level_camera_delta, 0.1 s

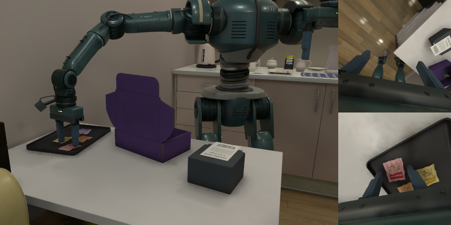R -337 345 912, -1 100 -2, -87 0 50, 58. L 425 46 790, 0 100 0, -99 0 -14, 110. Base. Camera 377, 0 26 97, 100 -1 0

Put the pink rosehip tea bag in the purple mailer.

R500512499500500500500 L500500500
